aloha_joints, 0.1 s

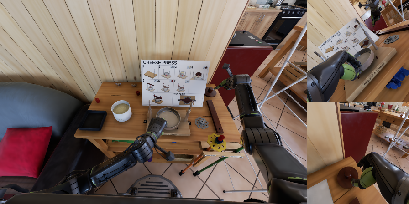R joints 47 28 -11 56 16 -57 58, 700 -431 98, 40 29 -87, 60 -80 1, 29, tips 15 16 124, 15 77 125, 6 43 74, -10 40 66, -22 39 59. L joints 11 18 -58 122 -24 -62 46, 393 -40 58, 42 -19 -88, -81 34 -47, 0, tips 15 -44 122, 24 -53 125, 6 -56 124, -10 -43 56, -22 -42 51. Torso joints 437. Base. Head 2 49. Camera 101 1 603, 66 2 -75, 3 -100 0
[0.186, 0.313, -1.019, 2.127, -0.417, -1.074, 0.804, 0.00, 0.015, -0.044, 0.122, 0.024, -0.053, 0.125, 0.006, -0.056, 0.124, -0.010, -0.043, 0.056, -0.022, -0.042, 0.051, 0.827, 0.488, -0.196, 0.973, 0.282, -0.994, 1.014, 0.30, 0.015, 0.016, 0.124, 0.015, 0.077, 0.125, 0.006, 0.043, 0.074, -0.010, 0.040, 0.066, -0.022, 0.039, 0.059, 0.437, 0.000, 0.000, 0.000, 0.034, 0.852]

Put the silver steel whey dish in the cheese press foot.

[0.174, 0.320, -1.017, 2.107, -0.429, -1.044, 0.817, 0.00, 0.023, -0.086, 0.092, 0.016, -0.023, 0.107, 0.004, -0.031, 0.108, -0.010, -0.043, 0.056, -0.022, -0.042, 0.051, 0.826, 0.489, -0.196, 0.972, 0.282, -0.994, 1.013, 0.30, 0.015, 0.016, 0.124, 0.015, 0.078, 0.125, 0.006, 0.044, 0.075, -0.010, 0.041, 0.066, -0.021, 0.038, 0.059, 0.437, 0.000, 0.000, 0.000, 0.031, 0.851]
